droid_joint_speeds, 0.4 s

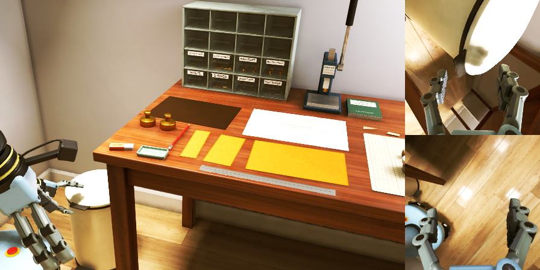R joints 43 11 84 29 -106 146, 620 -251 807, 26 30 -92, 65 -76 -7, 104. L joints -17 -7 57 -103 -43 71, 210 322 385, 51 62 -60, 0 69 72, 81. Torso joints 325. Camera 972 -643 1229, -25 86 -44, 95 30 3

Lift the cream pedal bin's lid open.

[0.00, 0.00, 0.00, 0.00, 0.00, 0.00, 0.00, 0.06, 0.06, -0.01, 0.07, -0.03, -0.07, 0.22, 0.000]
